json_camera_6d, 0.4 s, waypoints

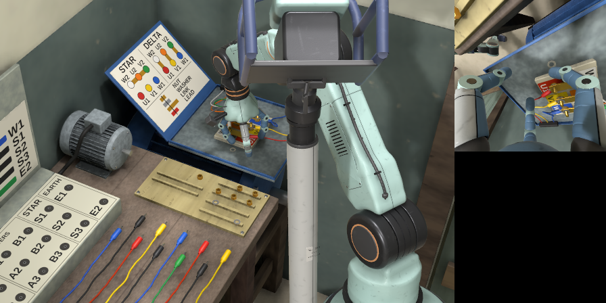R 51 -24 1953, 16 78 60, -7 -60 80, 70, tips 0 -43 145, 37 22 145, -37 21 145. Base. Camera 1344, 2 -74 -67
{"arm": {"position": [0.051, -0.024, 1.953], "rotation": [-0.984, 0.169, 0.047, -0.066, -0.600, 0.797], "gripper": 0.070, "thumb": [0.000, -0.043, 0.145], "index": [0.037, 0.022, 0.145], "middle": [-0.037, 0.021, 0.145]}, "base": [0.000, 0.000, 0.000]}

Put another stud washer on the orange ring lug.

{"arm": {"position": [0.052, -0.021, 1.957], "rotation": [-0.984, 0.170, 0.047, -0.066, -0.600, 0.797], "gripper": 0.069, "thumb": [0.000, -0.043, 0.145], "index": [0.037, 0.021, 0.146], "middle": [-0.037, 0.022, 0.145]}, "base": [0.000, 0.000, 0.000]}
